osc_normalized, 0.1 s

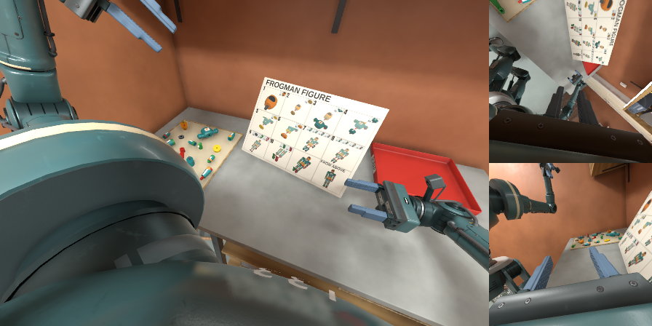R 469 82 150, -53 85 7, 85 53 0, 70. L 228 401 469, 51 -44 -74, 74 -20 64, 26. Base. Head 47 44. Camera 85 60 527, 49 53 -69, 73 -68 0

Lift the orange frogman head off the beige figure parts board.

[0.000, 0.000, 0.000, 0.000, 0.000, 0.000, -0.27, 0.027, 0.072, -0.161, 0.019, 0.035, -0.015, 0.52, 0.000, 0.000, 0.000, 0.000, 0.000]
